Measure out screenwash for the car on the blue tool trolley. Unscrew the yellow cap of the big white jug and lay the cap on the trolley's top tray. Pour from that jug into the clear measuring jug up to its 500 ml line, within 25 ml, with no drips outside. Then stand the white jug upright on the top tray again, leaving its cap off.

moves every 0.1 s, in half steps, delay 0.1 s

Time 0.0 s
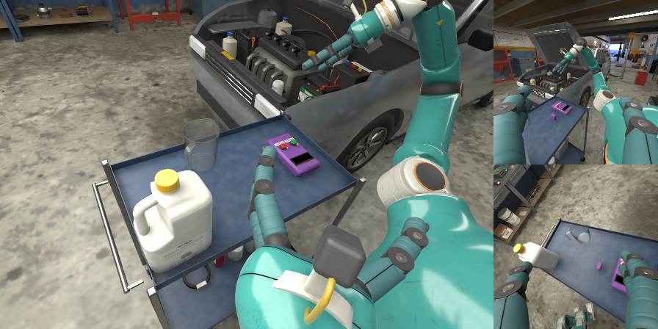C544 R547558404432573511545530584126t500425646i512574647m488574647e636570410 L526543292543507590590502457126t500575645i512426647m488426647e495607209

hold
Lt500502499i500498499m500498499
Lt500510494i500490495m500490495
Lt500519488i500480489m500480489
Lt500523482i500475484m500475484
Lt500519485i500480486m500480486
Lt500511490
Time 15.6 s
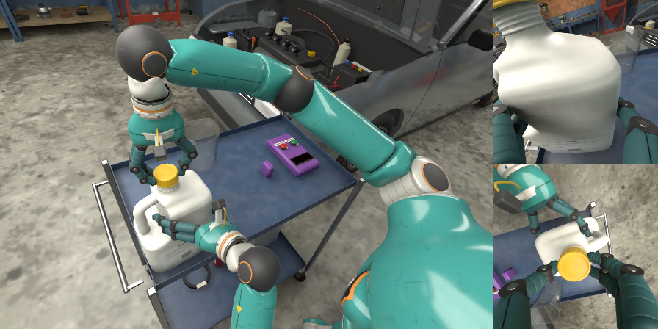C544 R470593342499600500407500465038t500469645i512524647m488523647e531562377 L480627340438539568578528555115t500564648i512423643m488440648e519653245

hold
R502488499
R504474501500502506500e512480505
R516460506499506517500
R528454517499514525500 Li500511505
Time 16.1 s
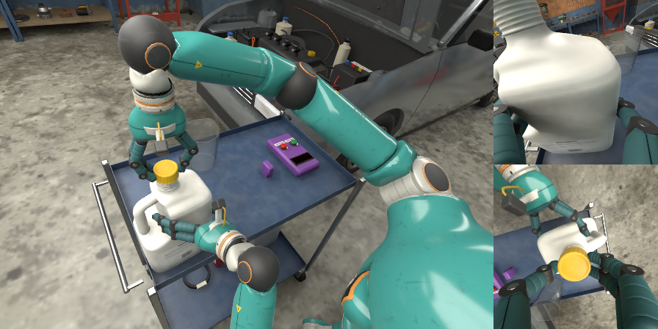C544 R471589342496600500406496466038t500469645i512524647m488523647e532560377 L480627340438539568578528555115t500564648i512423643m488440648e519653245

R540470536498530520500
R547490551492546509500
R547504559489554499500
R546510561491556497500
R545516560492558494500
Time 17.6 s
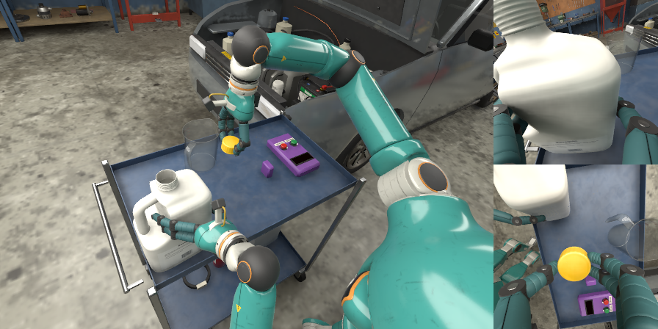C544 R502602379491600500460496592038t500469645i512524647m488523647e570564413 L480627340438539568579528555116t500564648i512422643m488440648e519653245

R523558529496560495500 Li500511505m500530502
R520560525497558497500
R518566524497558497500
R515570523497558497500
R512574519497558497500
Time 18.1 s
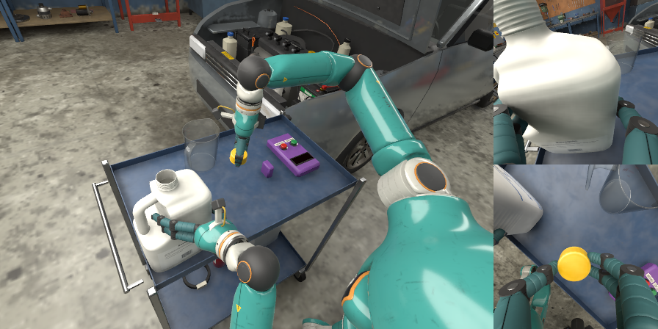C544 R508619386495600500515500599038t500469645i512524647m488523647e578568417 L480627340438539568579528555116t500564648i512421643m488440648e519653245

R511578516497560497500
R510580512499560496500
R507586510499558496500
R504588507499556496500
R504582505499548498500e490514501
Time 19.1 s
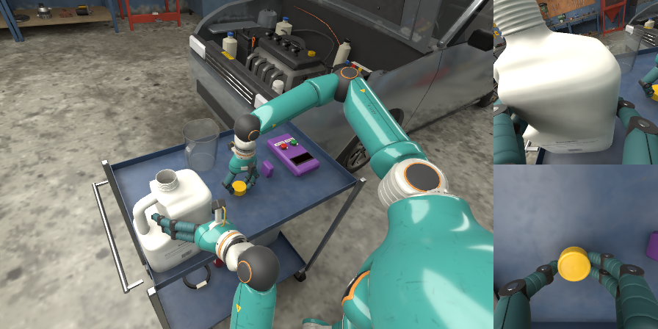C544 R511657390500600500581500559038t500469645i512524647m488523647e577577420 L480627340438539568579528555116t500564648i512421643m488440648e519653245

hold
R501502502
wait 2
Rt500524493i500477492m500479492
Rt500508498i500492498m500493498 Li500511504
Rt500499500i500501500m500501500
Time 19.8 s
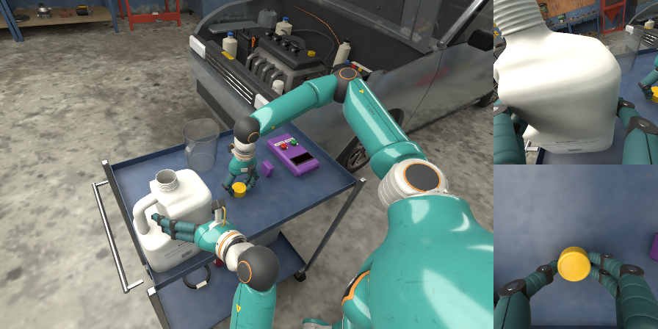C544 R511659390500600500581500559038t500469645i512524647m488523647e576578420 L480627340438539568579528555116t500564648i512421643m488440648e519653245

Rt500498500i500502500m500502500
Rt500498500i500504500m500504500
Rt500497500i500504500m500504500
Rt500490500i500513500m500515500 Li500509504m500531502
Rt500492500i500511500m500513500
Rt500496501i500508500m500509500
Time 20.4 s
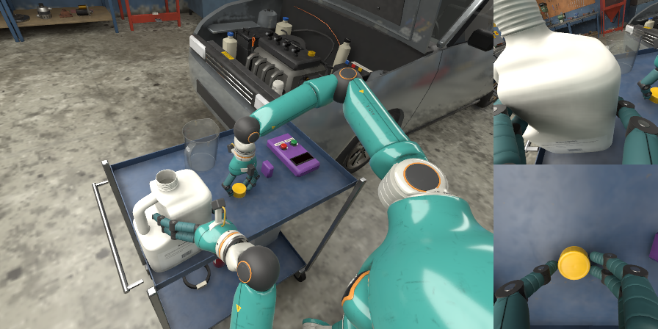C544 R511659390500600500581500559050t500463645i512530647m488529647e576578420 L480627340438540568579528555115t500564648i512423643m488440648e519653245

Rt500502501
R498498501
R498490501t500502500
R500476500
R500456500
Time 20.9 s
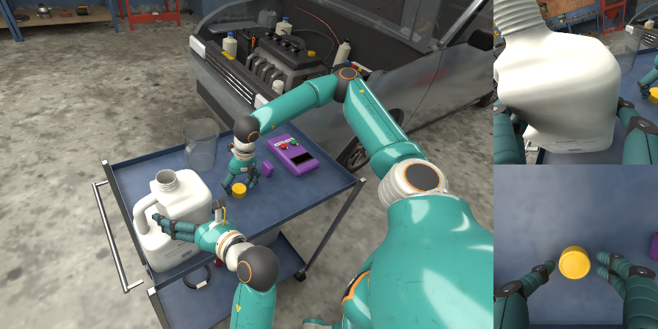C544 R511658390500600500581500559060t500461646i512538647m488538647e576578420 L480627340438540568579528555115t500564648i512423642m488440648e519653245

R498442501
R499440502
R501446502
R500468500
hold
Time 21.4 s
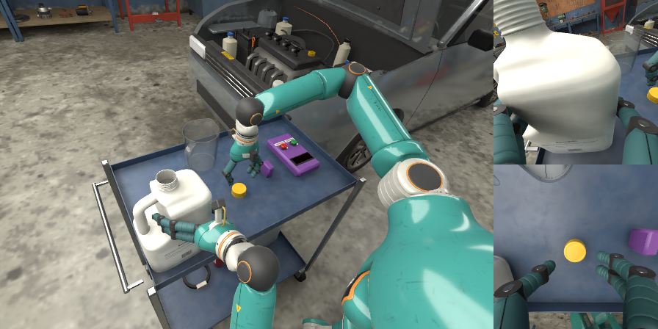C544 R511643390500600500581500559060t500461646i512538647m488538647e579574420 L480627340438540568579528555115t500564648i512423642m488440648e519653245

hold
hold
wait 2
R499502502
hold
hold
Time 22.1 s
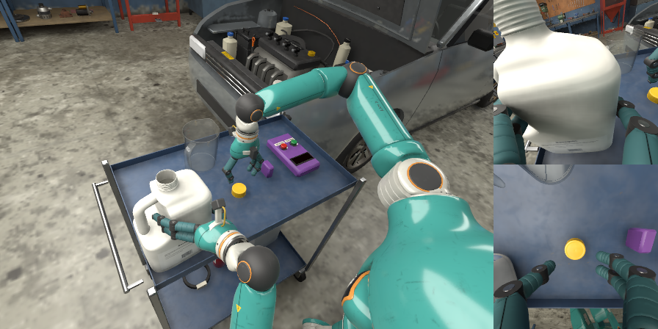C544 R511642390500600500581500559060t500461646i512538647m488538647e579574420 L480627340438540568579528555115t500564648i512423642m488440648e519653245

hold
L499500504
R501498502e502500499 Le487498506
Re502506499 Le484504509
R500498500e502518501 L501498502i500508504m500532502e484510515
R498498501e503524503 Le483512520
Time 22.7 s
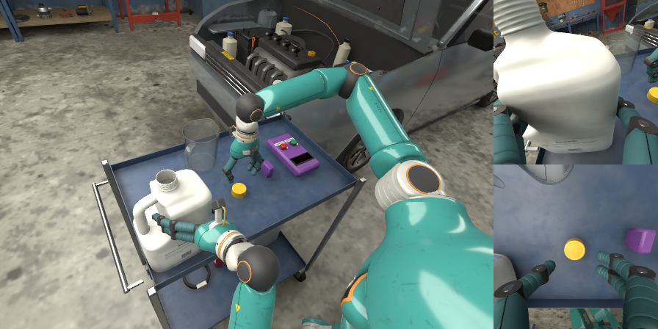C544 R511642390500600500581500559060t500461646i512538647m488538647e579574419 L480627340438540568579528555115t500564648i512422642m488440648e517654245

Re501528504 Le480514523
Re501532502 Le478514525
Re501536502 Le476516526
Re501536502 Le477514528
Re499536502 Le479514527
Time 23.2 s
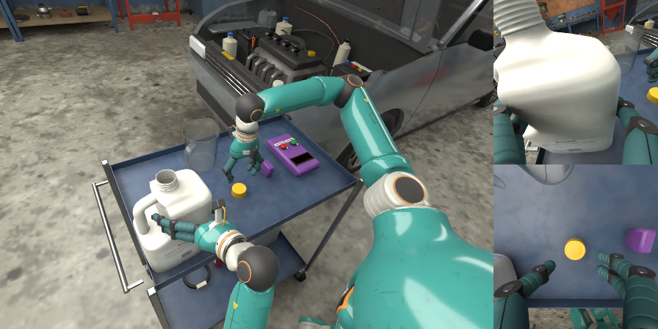C544 R511642390500600500581500559060t500461646i512538647m488538647e580583420 L480627340438540568579528555116t500564648i512421642m488440648e513659251

Re498536501 Le480512525
Re496534501 L501500502e480510525
R498502501e496534499 Le482510524
Re494532500 Le484508522
Re496526501 L499500504e487504519
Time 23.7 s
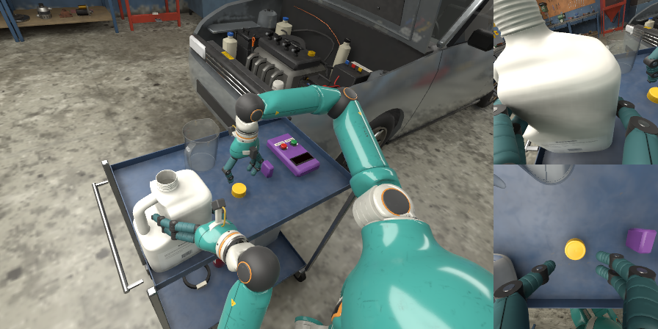C544 R511642390500600500581500559060t500461646i512538647m488538647e579592420 L480627340438540568579528555116t500564648i512421642m488440648e508664257

Re496520501 Le488502514
R501502502e498516501 L501502502e491502511
Re498512501 Le494502508
hold
L499502504
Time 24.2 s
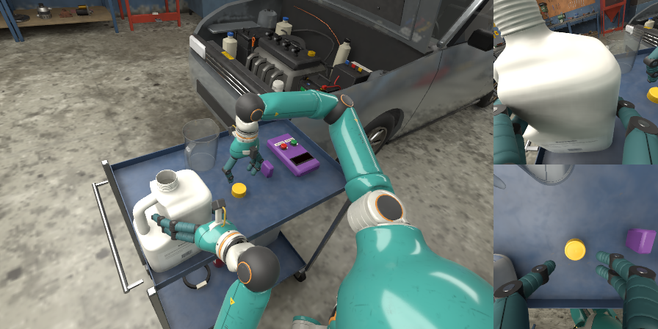C544 R511642390500600500581500559060t500461646i512538647m488538647e578598421 L480627340438540568579528555116t500564648i512421642m488440648e506666261

hold
hold
R507492502499514504500 L500500506
R514480504498528509500 L497498509
R521468508497544511500 L496494516
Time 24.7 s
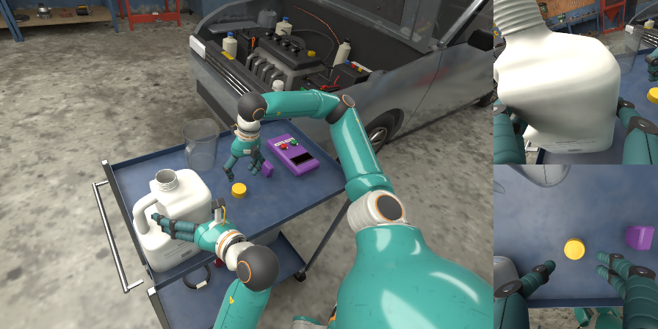C544 R512640391498600500585502552060t500461646i512538647m488538647e580598421 L480627340438540568579528555116t500563648i512421642m488440648e506666261

R526462511496556514500t500496500i500504500m500504500 L497492518
R525466515494562516500t500488500i500512500m500513500 L497490518
R520472517493562517500t500480500i500520500m500520500 L498486520
R512478519488560516500t500473500i500525500m500525500 L498478520
R506484521486560517500t500474499i500526499m500526499 L499470519
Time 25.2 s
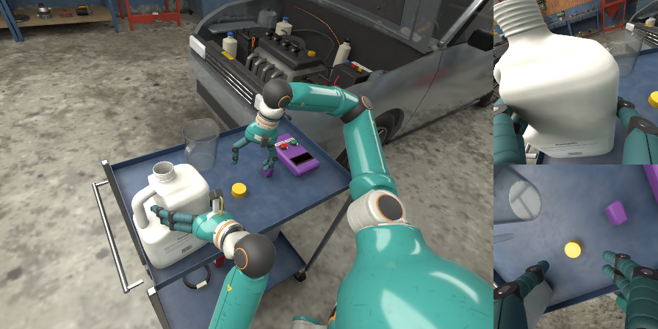C544 R518631394482598499598518501088t500447646i512552647m488552647e592598422 L478626345439542567579529554115t500564648i512423643m488440648e505663264

R503492524486560517500t500482499i500518499m500518499 L506462519
R500498527484560515500t500492499 L509454516t500466501i500526507m500525501
R493504531480560517500t500497500 L512440511
R485510534480558517500e530508497 L512442511500500506500
R480518537477558515500e525512499 L505452517
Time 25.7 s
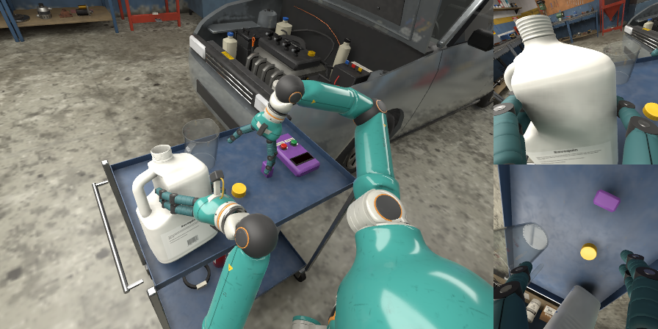C544 R516631402466594498578527444126t500425645i512574646m488574646e604599421 L479617350439541568579528554111t500564648i512432647m488440649e505656270

R474524539476558516500t500501500 L496464522
R467530543474556516500t500501500 L487472525
R462536547474554516500 L483478526e493476506
R457544551472554517500 L481480527e495478506
R454548549470552517500 L481478529e498478507
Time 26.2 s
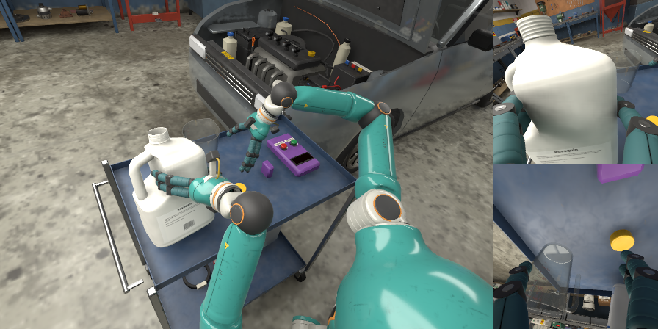C544 R506639414452587497533516407126t500425646i512574646m488574646e608601420 L475612357439541568579528554111t500565648i512432647m488441649e504648275

R460542541475542514500 L486480523e498480507
R471530530482530510500 L492482515e497486503
R486516515492516507500 L497484505e496488501
hold
hold
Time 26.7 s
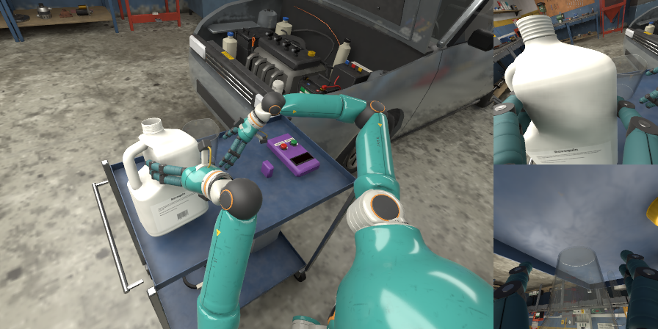C544 R497648423443582498504500400126t500425645i512574646m488574646e606601421 L471610362439541568579528554111t500565648i512432647m488441649e504645276

L503488497498500507500
hold
L504488499
hold
L508486498
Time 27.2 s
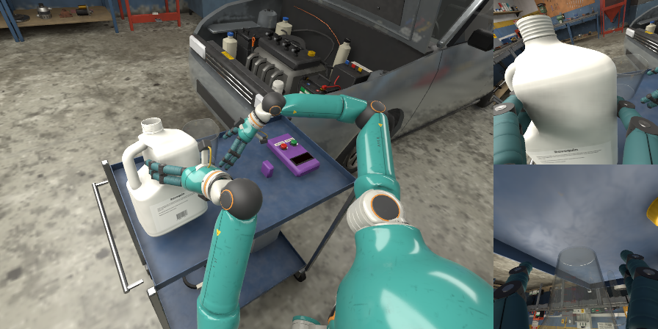C544 R498648423443582498504501400126t500425645i512574646m488574646e606601421 L471610362439541567579529554111t500565648i512432647m488441649e504645276

R503496497 L510484497
L508484500
R503496497
hold
hold
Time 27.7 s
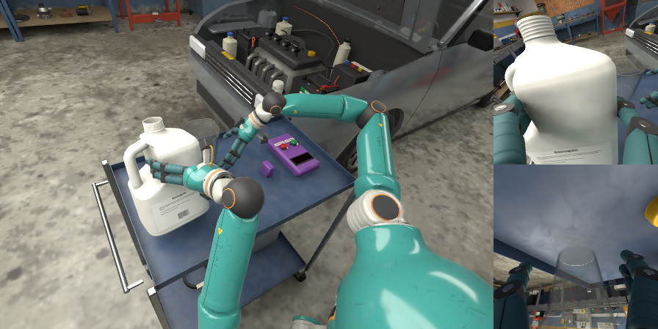C544 R498647423443582498504501400126t500425645i512574646m488574646e606601421 L472610362439541567579529554111t500565648i512432647m488441649e504644277

L500484508493502512500
L494482521489504518500
L485478532485504525500
L478476538483506532500
L474474539484506536500
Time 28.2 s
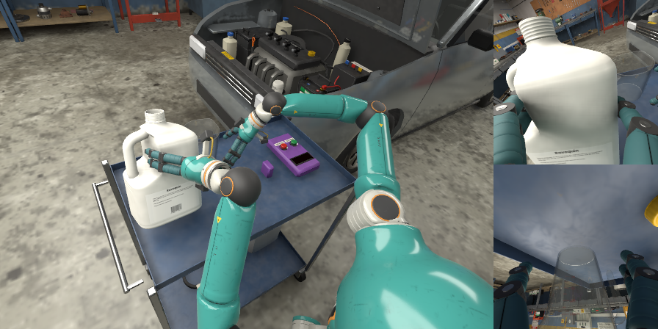C544 R498647422443582498504501400126t500425645i512574646m488574646e606601421 L468608368436540566576542549111t500566647i512433647m488442649e504640278

L474476539484506536500
L474480539482506537500
L475482541480506537500
L475486541481506539500
L477490540481506539500
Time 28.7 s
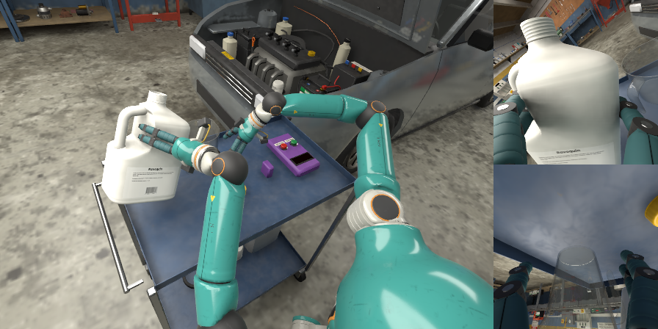C544 R498647422443582498504501400126t500425645i512574646m488574646e606601421 L459607379429531564563568537111t500568647i512435648m488444649e504632281

L474494537481506539500
L476496537480506537500
L482498530483504532500
L490492522488504529500
L497488509
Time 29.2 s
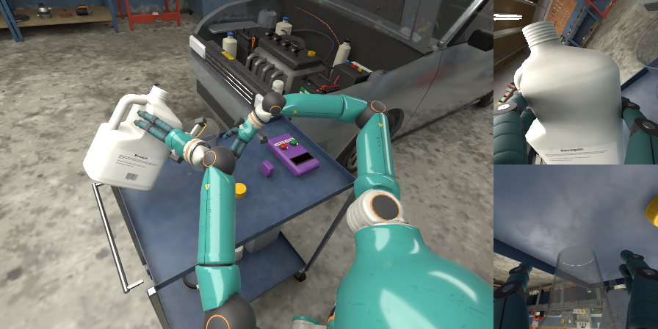C544 R498647423443582498504501400126t500425645i512574646m488574646e606601421 L451610389426524563546586522113t500571645i512437648m488446649e507626285

hold
L506482498495500512500
L508482498496500514500
hold
L504484499496500514500
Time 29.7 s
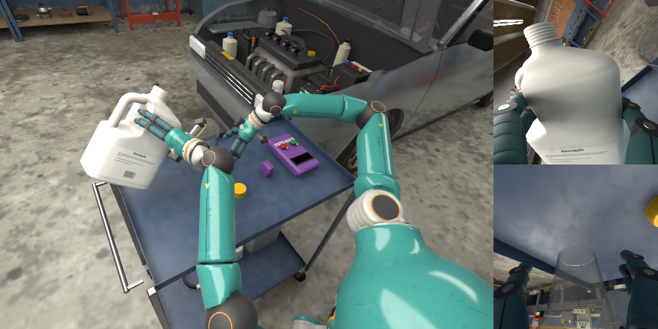C544 R498647423443582498504501400126t500425645i512574646m488574646e606601421 L451610390426522563544588521113t500572645i512437649m488446650e508625286

hold
hold
hold
hold
L505484496496502514500
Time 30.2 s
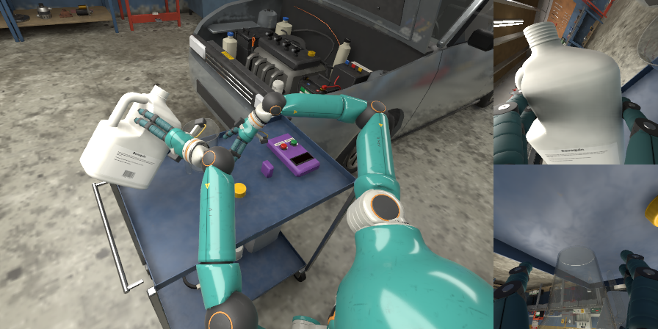C544 R498647423443582498504501400126t500425645i512574646m488574646e606601421 L451610390425522563543588520113t500572645i512437649m488447650e508625286

L505480496
hold
hold
hold
L511478501495500518500
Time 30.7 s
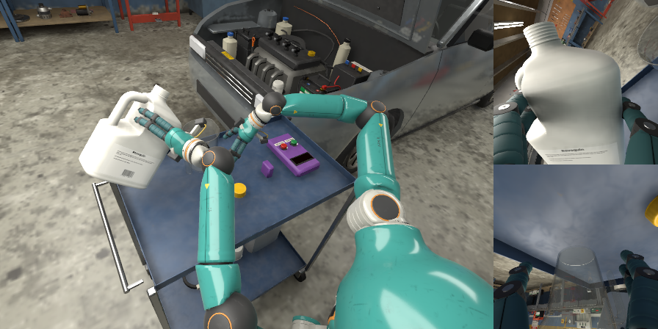C544 R498647423443582498504501400126t500425645i512574646m488574646e606601421 L451609390426522563542588520113t500572645i512437649m488447650e508625285

L516474504493500525500e498488501
L516478512491506534500
L510488514489512541500
L507494515488516543500
L505494515490516545500
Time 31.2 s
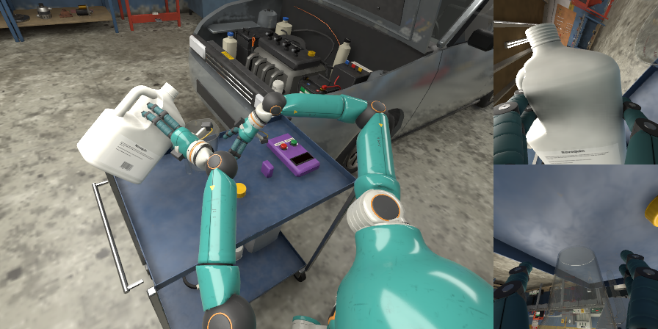C544 R498647423443582498504501400126t500425645i512574646m488574646e606601421 L453608393426511567526596513113t500573645i512438649m488447650e507626285

L505490515490516545500
L502490514489518545500t500458505i500513503m500518500
L500490513490516545500
L500492515494514543500
L503490511497510539500
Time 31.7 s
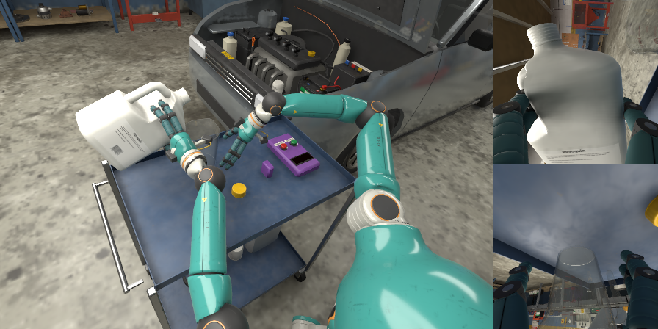C544 R498647423443582498504501400126t500425645i512574646m488574646e606601421 L453610398436495577496600504113t500574644i512439650m488449650e505629282

L506488507499506532500
L507488502
L504486499500500515500t500454503i500519503m500522497
Lt500451501
hold
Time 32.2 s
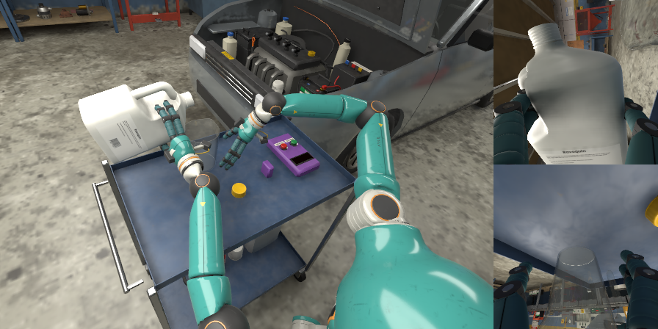C544 R498647423443582498504501400126t500425645i512574646m488574646e606601421 L453611400441488579483599503113t500576643i512441650m488450650e505631282

Lt500448502i500518502m500521497
L505484496503500511500
Lt500447502i500519501m500522497
hold
L504484499
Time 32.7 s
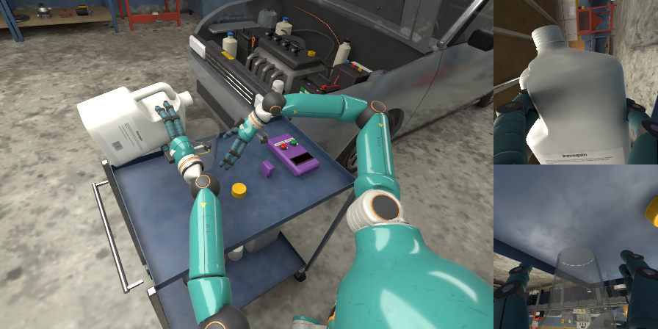C544 R498647423443582498504501400126t500425645i512574646m488574646e606601421 L453611400440486579483599504112t500576642i512442651m488451649e505632282

Lt500446502i500520501m500523497
hold
hold
L506484498500500515500
L506486500499500519500
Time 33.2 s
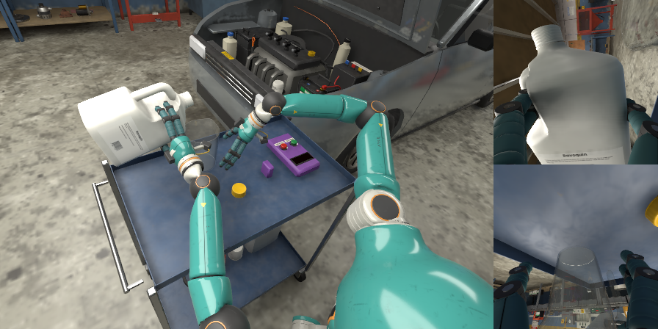C544 R498647423443582498504501400126t500425645i512574646m488574646e606601421 L453611400441486579483598504112t500576642i512442650m488452648e505632282

L506488500499498523500
L504488499500498527500e502504501
L504486499500500529500e502504499
L504484499499500530500e504508501
L504486501498500528500e507510504
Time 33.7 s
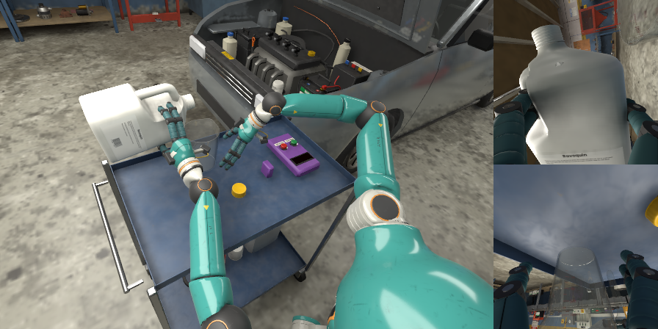C544 R498647423443582498504501400126t500425645i512574646m488574646e606601421 L453611400442478579470595504112t500576642i512442650m488451648e506634283

L504486501500500527500
L503486497501500525500
L503484495500500521500
hold
Lt500446501i500521501m500524497
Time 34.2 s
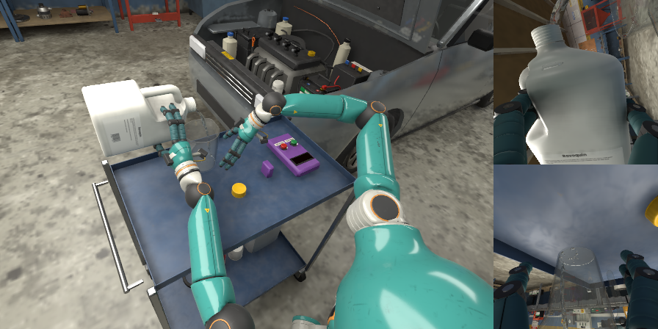C544 R498647423443582498504501400126t500425645i512574646m488574646e606601421 L452611401446472579458591503112t500576642i512442650m488451648e508636284

hold
hold
hold
hold
L508484493
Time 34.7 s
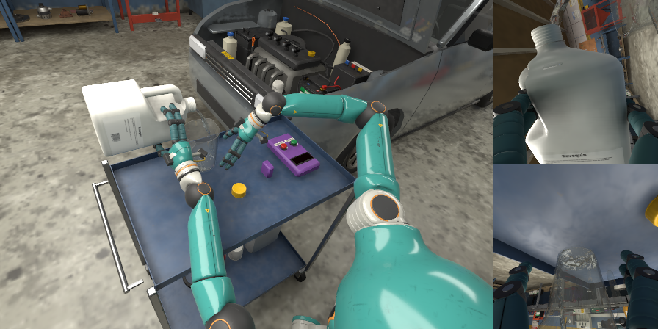C544 R498647423443582498504501400126t500425645i512574646m488574646e606601421 L452611401446472579458590503112t500576641i512442650m488451648e508636284

L508484491
hold
hold
hold
hold
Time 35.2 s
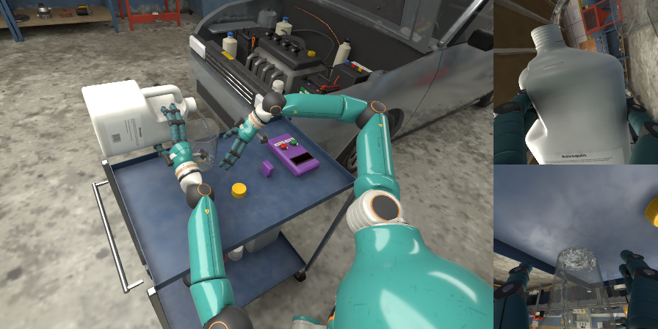C544 R498647423443582498504501400126t500425645i512574646m488574646e606601421 L453611400446472579457590503112t500576641i512442650m488451648e507637283

hold
hold
hold
hold
hold
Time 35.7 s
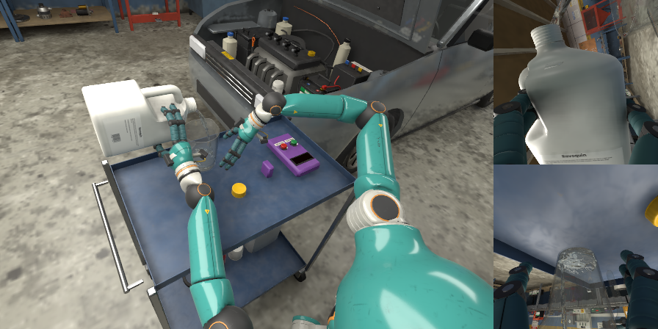C544 R498647423443582498504501400126t500425645i512574646m488574646e606601421 L453611400446472579457590503112t500576641i512442650m488451648e507637283

L507484496502500499500
L509482495502500487500
L508480493501500481500
L508480493501500477500
L504480493501500477500
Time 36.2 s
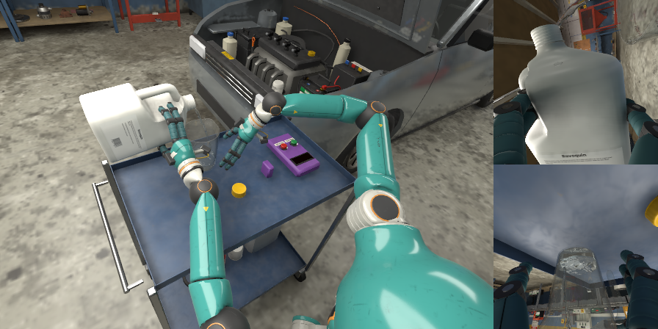C544 R498647423443582498504501400126t500425645i512574646m488574646e606601421 L453611399442481579474596504112t500575641i512442650m488451648e506635282

L502476491502498479500
L505476488502496485500
L507480489500496494500
L507482494499498502500
hold
